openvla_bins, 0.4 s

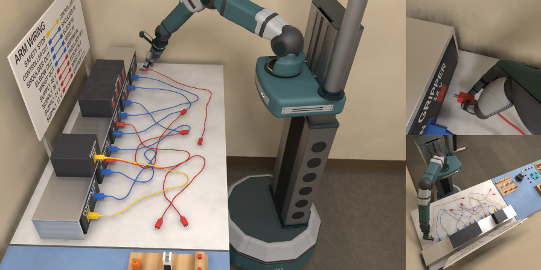R -287 -333 1837, -54 80 26, 15 -21 97, 3, tips 17 34 124, 16 60 125, 7 45 62. Base. Camera 1814, 1 -75 -66

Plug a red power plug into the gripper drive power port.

114 130 130 136 117 122 0 128 128 128 128 128 128 128 128 128 128 128 128
